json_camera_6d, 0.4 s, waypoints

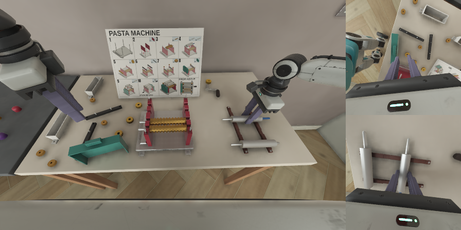R 341 14 569, 0 60 80, -2 -80 60, 30. L -271 -7 350, 0 60 80, -53 -68 51, 29. Base. Head 0 53. Camera 493, 0 -60 -80
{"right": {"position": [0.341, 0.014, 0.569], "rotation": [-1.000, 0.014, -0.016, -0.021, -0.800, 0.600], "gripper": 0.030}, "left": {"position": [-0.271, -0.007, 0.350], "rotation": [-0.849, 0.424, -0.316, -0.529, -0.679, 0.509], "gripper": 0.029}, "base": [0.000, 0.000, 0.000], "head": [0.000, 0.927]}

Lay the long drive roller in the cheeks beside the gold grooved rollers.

{"right": {"position": [0.329, -0.017, 0.529], "rotation": [-1.000, 0.014, -0.016, -0.021, -0.792, 0.610], "gripper": 0.000}, "left": {"position": [-0.271, -0.007, 0.350], "rotation": [-0.849, 0.422, -0.316, -0.528, -0.678, 0.511], "gripper": 0.029}, "base": [0.000, 0.000, 0.000], "head": [-0.002, 0.926]}
